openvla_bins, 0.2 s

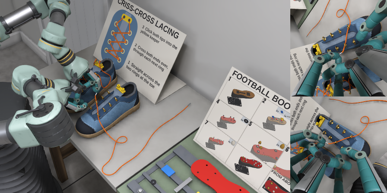R -220 17 1253, 61 28 75, -48 88 6, 18, tips 0 24 115, 12 7 147, -12 7 147. L -183 -23 1286, 52 67 54, -65 72 -26, 10, tips 0 -28 101, 5 -3 144, -4 -3 144. Base. Camera 1000, 0 -72 -70

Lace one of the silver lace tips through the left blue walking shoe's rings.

133 124 125 128 120 136 33 128 128 128 128 128 128 128 128 128 131 129 125 117 117 146 38 128 128 128 128 128 128 128 128 128 128 128 128
